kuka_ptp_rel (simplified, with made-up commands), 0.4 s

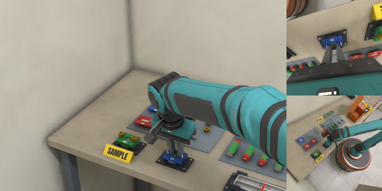R joints -9 -9 120 -12 59 60, 584 42 37, 20 -15 -97, 71 70 3, 15. Camera -350 348 806, 84 -20 -51, -25 -97 -4

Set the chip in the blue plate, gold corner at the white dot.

PTP_REL {A1 0.11, A2 -0.02, A3 -0.03, A4 0.22, A5 0.20, A6 -0.19}
GRIP(30.0)
